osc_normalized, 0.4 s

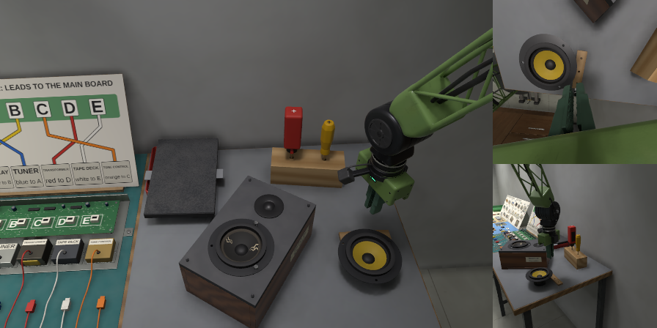R 680 -89 129, 0 0 -100, 97 -24 0, 8. Base. Camera 423 446 840, 55 -42 -72, -63 -78 -2

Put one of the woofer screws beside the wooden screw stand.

[-0.115, -0.240, -0.428, 0.011, 0.008, 0.198, 1.00, 0.000, 0.000, 0.000]
